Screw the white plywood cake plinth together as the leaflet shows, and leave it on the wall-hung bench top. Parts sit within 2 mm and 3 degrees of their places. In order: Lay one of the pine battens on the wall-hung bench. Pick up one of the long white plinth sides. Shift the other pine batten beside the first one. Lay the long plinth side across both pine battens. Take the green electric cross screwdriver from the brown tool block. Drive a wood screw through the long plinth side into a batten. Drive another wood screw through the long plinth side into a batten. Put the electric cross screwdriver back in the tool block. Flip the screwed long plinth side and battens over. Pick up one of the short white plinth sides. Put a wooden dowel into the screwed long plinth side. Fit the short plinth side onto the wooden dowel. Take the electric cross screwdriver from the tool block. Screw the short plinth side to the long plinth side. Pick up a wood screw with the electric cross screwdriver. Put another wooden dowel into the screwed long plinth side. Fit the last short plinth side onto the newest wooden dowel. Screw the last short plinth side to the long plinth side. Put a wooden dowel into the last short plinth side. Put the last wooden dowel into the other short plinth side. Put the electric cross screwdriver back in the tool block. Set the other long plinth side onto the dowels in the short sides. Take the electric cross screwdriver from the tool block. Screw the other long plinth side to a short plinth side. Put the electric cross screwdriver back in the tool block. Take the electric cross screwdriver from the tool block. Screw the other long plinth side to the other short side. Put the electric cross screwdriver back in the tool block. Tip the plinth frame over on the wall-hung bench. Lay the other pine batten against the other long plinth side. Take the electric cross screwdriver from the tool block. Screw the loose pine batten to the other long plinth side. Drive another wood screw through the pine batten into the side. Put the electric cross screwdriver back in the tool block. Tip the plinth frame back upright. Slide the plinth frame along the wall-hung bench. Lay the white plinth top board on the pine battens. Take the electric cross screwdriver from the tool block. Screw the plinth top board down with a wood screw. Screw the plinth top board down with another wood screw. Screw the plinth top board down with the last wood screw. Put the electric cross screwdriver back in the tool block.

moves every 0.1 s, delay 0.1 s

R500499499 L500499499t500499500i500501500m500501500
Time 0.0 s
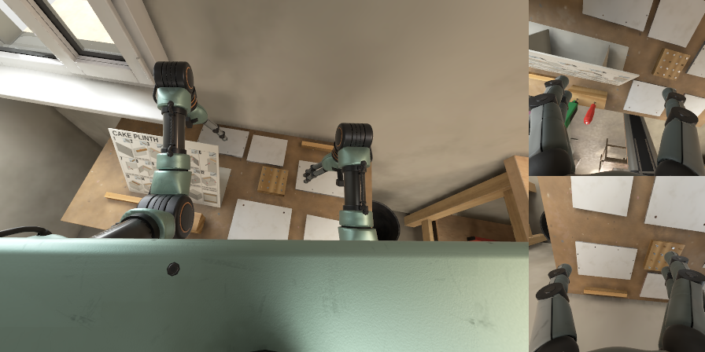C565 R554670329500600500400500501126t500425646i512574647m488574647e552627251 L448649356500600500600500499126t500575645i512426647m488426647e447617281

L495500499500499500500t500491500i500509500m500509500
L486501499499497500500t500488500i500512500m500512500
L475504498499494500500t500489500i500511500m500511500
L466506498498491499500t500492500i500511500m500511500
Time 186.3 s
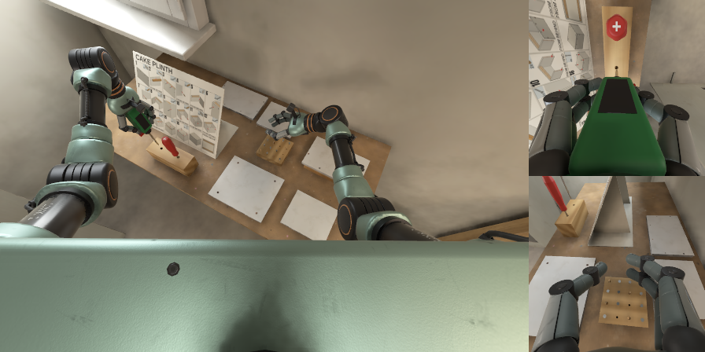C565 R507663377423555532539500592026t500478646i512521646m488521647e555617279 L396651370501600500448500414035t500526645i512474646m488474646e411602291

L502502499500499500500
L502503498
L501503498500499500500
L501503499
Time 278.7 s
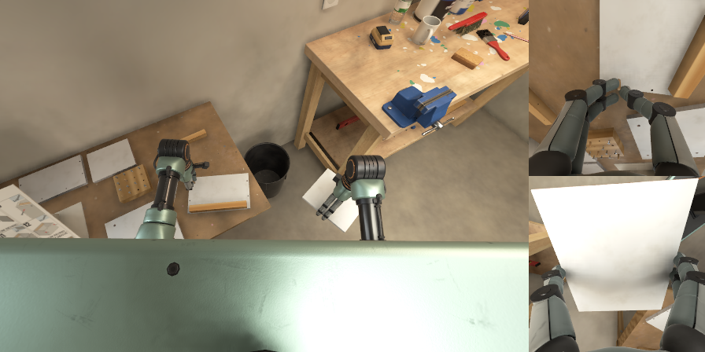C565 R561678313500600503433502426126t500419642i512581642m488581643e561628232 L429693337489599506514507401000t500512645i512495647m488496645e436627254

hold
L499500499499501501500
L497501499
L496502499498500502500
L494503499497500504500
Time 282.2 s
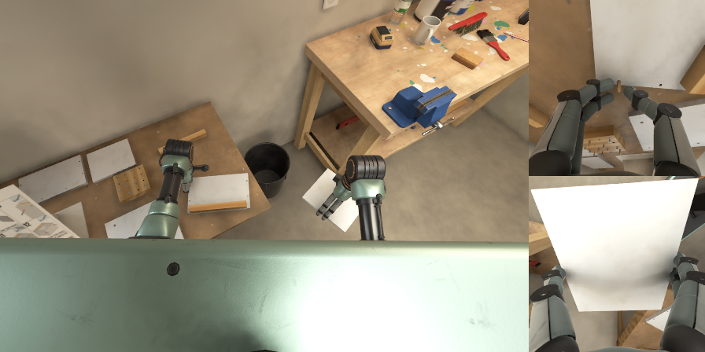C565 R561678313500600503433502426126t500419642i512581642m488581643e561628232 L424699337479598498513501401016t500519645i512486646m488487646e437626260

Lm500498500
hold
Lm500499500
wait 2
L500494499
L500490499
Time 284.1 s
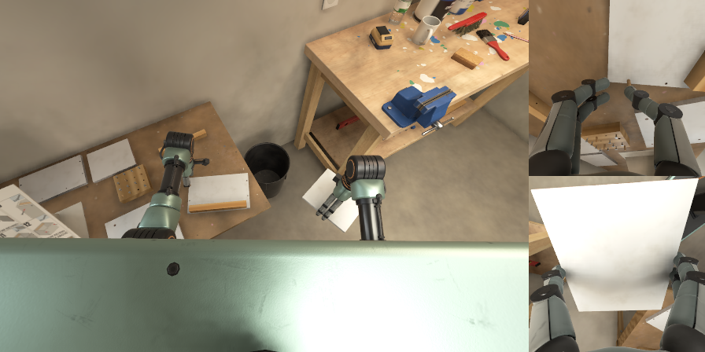C565 R561678314500600503433502426126t500419642i512581642m488581643e561628233 L425696341479598498513501401020t500519645i512482646m488482646e437625264

L499505499
hold
Lt500499501
hold
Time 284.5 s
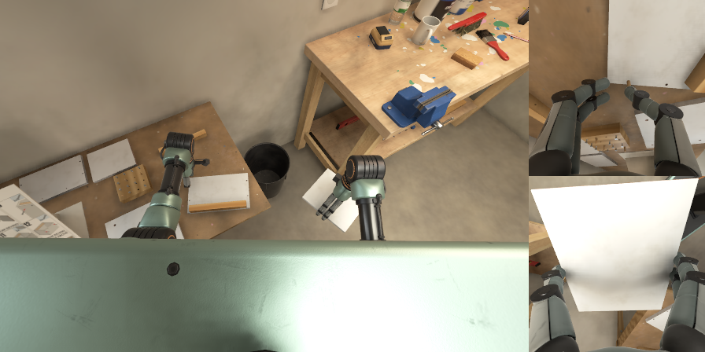C565 R561678314500600503433502426126t500419642i512581642m488581643e560628233 L424697342479598498513500401020t500519645i512482646m488482646e437624265

hold
L499497500
L499488499
L499475499502500500500
L500465497503500501500
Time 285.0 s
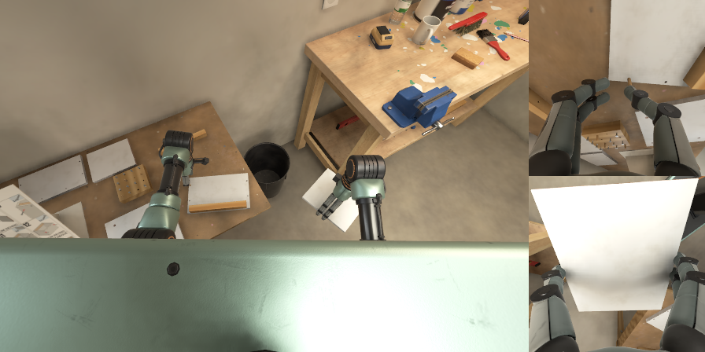C565 R561678313500600503433502426126t500419642i512581642m488581643e561628232 L425691341479598499513501401019t500519646i512482646m488482646e437625262

L500461494506500503500
L501462493509500504500
L501467494509500504500
L500472495508500504500
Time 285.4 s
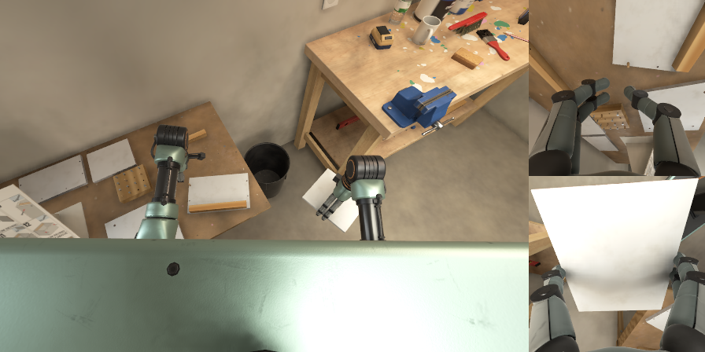C565 R561678313500600503433502426126t500419642i512581642m488581643e561628232 L425678340475597508513511401019t500519646i512482646m488482646e438626257

L499480497506499503500
L499488498
L500494498501500501500
hold
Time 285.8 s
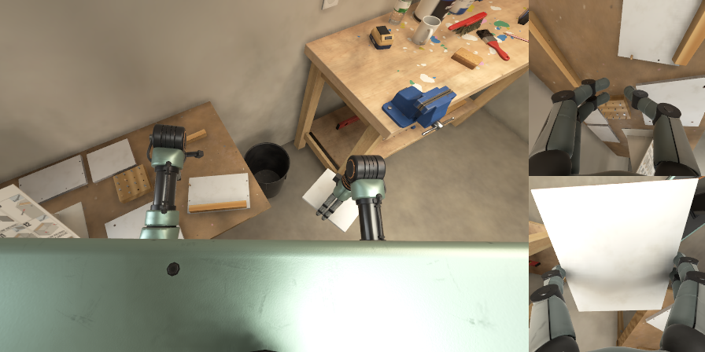C565 R561678314500600503433502426126t500419642i512581642m488581643e561628232 L424670339472595515513519403019t500519646i512482646m488482646e440627252

hold
L500499499
hold
B503507505
B507519514
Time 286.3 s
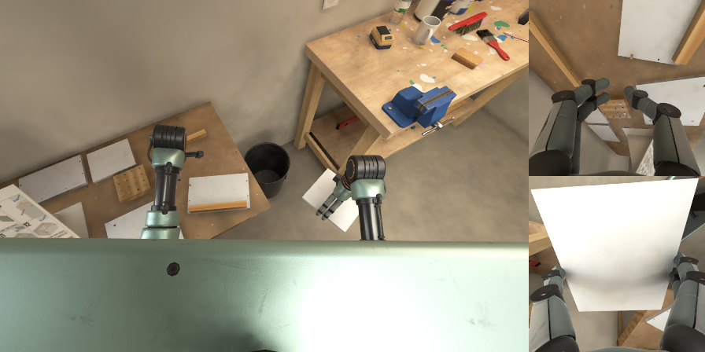C565 R561678314500600503433502426126t500419642i512581642m488581643e561628232 L424670339472595515512519403019t500519646i512482646m488482646e440627251

B512534524
B516545532
B519554538
B520557541
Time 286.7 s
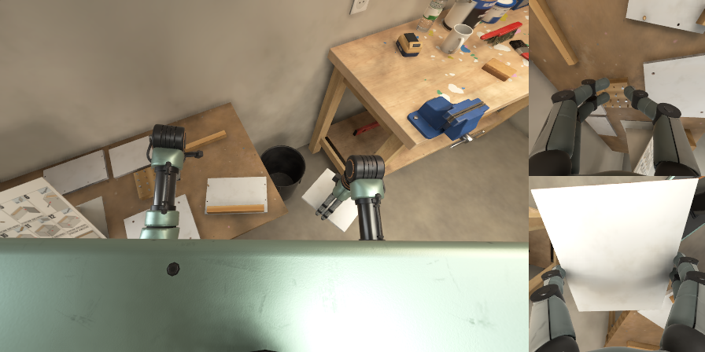C565 R560678314499600503433502426126t500419642i512581642m488581643e562628231 L423670339471595515512519403019t500519646i512482646m488482646e442627252

B520558542
B519555540
B516547534
B513536527
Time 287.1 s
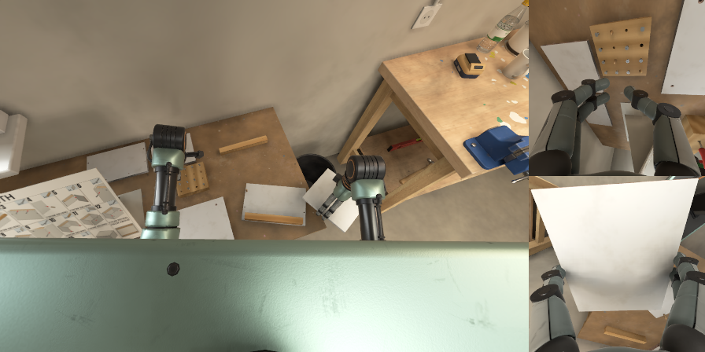C565 R561678313500600503433502426126t500419642i512581642m488581643e562628231 L425670338472595515513519403019t500519646i512482646m488482646e442627250

Rt500540509i500467509 B509525519
B504512509
hold
hold
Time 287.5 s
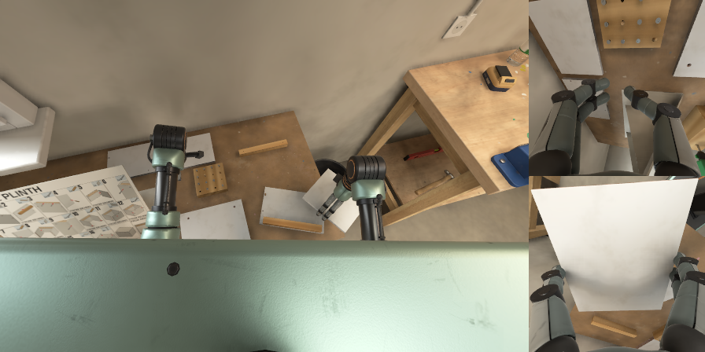C565 R562678313500600503433502426126t500419642i512581642m488581643e563628231 L426670338472595515513519403019t500519646i512482646m488482646e442627251

hold
hold
hold
hold
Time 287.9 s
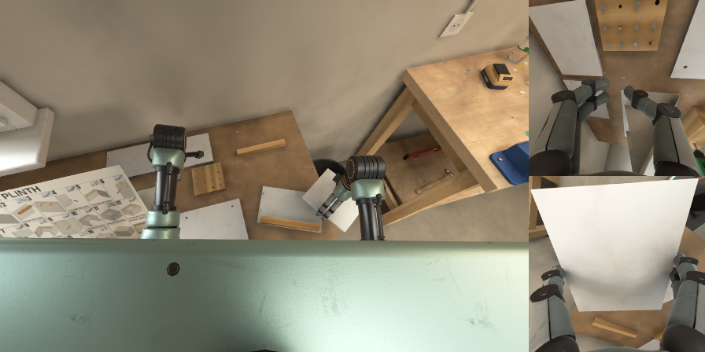C565 R561678314500600503433502426126t500419642i512581642m488581643e561628232 L424670339472595515512519403019t500519646i512482646m488482646e440627252

hold
hold
hold
L500499499
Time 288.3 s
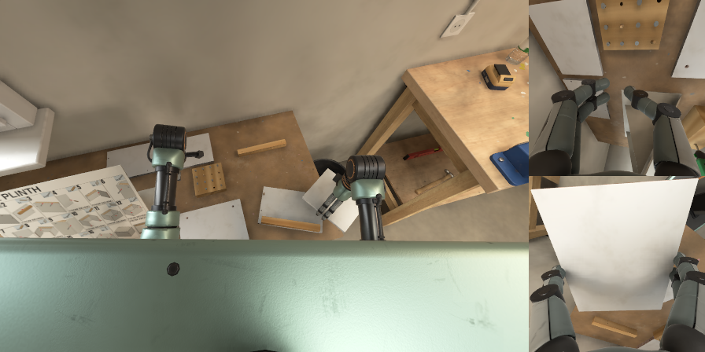C565 R561678313500600503433502426126t500419642i512581642m488581643e561628232 L424670339472595515512519403019t500519646i512482646m488482646e440627251

R498499499499501501500
R495499499498502502500
R491500498496504504500
R487500498494507507500
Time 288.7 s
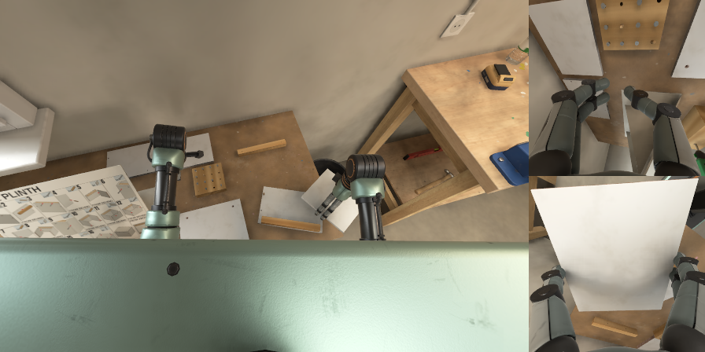C565 R559678313497600500430498428126t500419642i512581642m488581643e561628234 L424670339472595515512519403019t500519646i512482646m488482646e440627251

R484499498492509509500
R482498499491510510500
R481496501490511511500
R481493503491511512500
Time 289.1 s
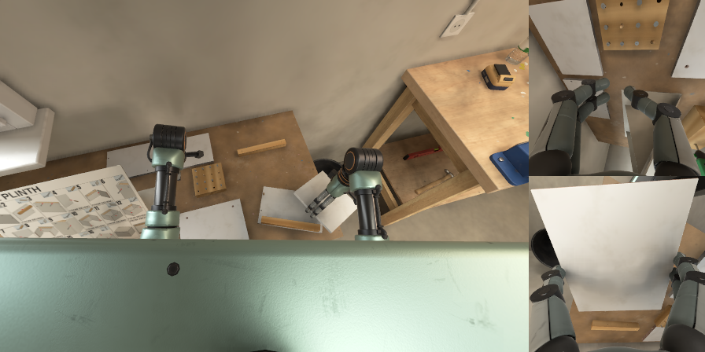C565 R552678313484598491423481439126t500419642i512581642m488581643e561628238 L424670339472595515512519403019t500519646i512482646m488482646e440627251

R482491505491511512500
R483489506492512512500
R484488507492513511500
R486487508493513511500
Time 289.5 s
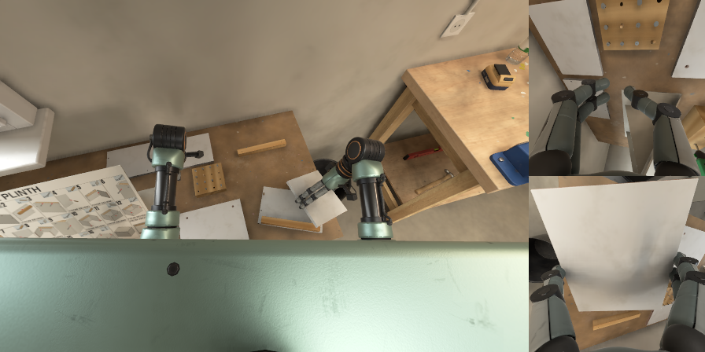C565 R543674315463591482419459459126t500419642i512581642m488581643e565628246 L424670339472595515512519403019t500519646i512482646m488482646e440627251

R486486509493513512500
R487486508493513512500
R487486508493513511500
R488487506492513511500
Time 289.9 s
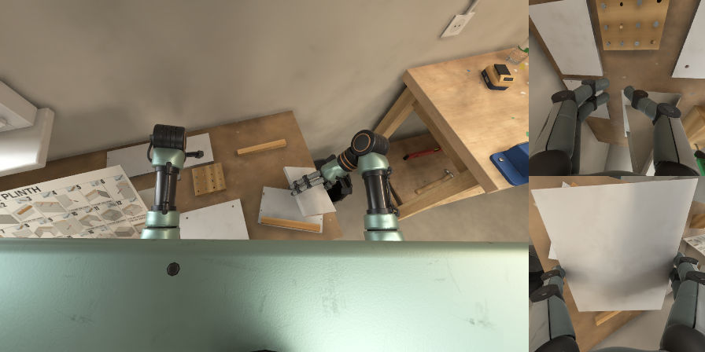C565 R537669319447583482420444478126t500419642i512581642m488581643e568627250 L424670339472595515512519403019t500519646i512482646m488482646e440627251

R489488505492512511500
R489489504492512511500
R489489503491512511500
R489490502490511510500
